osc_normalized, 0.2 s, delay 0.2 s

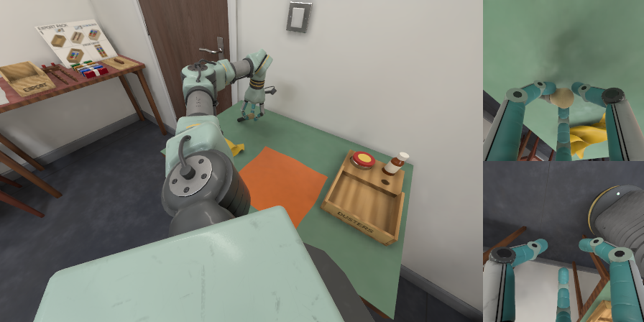R 347 -419 216, 0 0 -100, -33 94 0, 54, tips 0 -35 146, 30 17 147, -30 17 147. L 306 745 65, -6 9 -99, 56 -82 -11, 29, tips 0 22 146, 19 -10 146, -21 -12 146. Base. Head 73 47. Camera 47 77 520, 20 65 -73, 95 -30 0

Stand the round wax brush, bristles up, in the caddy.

[0.000, 0.000, 0.000, 0.000, 0.000, 0.000, 0.25, 0.000, 0.000, 0.000, 0.000, 0.000, 0.000, 0.000, 0.000, 0.000, -0.053, 0.071, 0.018, 0.045, 0.036, 0.008, 0.64, 0.000, 0.000, 0.000, 0.000, 0.000, 0.000, 0.000, 0.000, 0.000, 0.000, 0.000, 0.000, 0.000, 0.000]
